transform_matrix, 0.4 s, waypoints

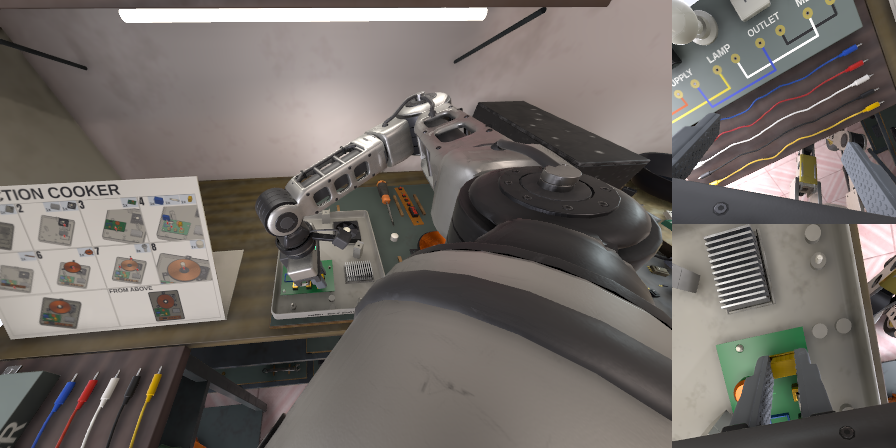R 281 -254 852, -19 -19 -96, -68 73 -1, 21. L 402 296 1081, 0 0 -100, 0 -100 0, 110. Base. Head -52 45. Camera 88 -63 1287, 44 -56 -70, -79 -62 0
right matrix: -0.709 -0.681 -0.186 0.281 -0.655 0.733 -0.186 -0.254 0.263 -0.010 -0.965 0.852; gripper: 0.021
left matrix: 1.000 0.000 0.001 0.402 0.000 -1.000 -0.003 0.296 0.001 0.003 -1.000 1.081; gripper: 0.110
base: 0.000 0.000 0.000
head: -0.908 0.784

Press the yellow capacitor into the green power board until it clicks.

right matrix: -0.708 -0.681 -0.189 0.280 -0.658 0.733 -0.175 -0.255 0.258 0.001 -0.966 0.852; gripper: 0.036
left matrix: 1.000 0.000 -0.001 0.403 0.000 -1.000 -0.002 0.295 -0.001 0.002 -1.000 1.081
